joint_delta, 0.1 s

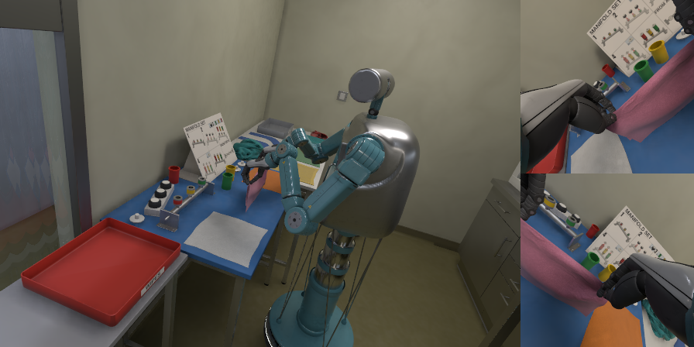R joints 37 26 -52 129 6 -103 58, 431 -108 152, 12 -1 -99, 99 -4 12, 0, tips 11 48 119, 20 39 121, 5 62 124. L joints 27 13 -39 127 -2 -101 39, 439 93 152, 11 -1 -99, -99 4 -11, 0, tips 19 -45 121, 24 -60 125, 5 -55 124. Torso joints 382. Base. Camera 148 1208 724, 20 -89 -41, -94 -30 17

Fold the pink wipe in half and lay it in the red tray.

R512495506509505482494500t507515493i498487492m500495498 L509497503513498488497500t500479489i496520492m500508496 B500500500
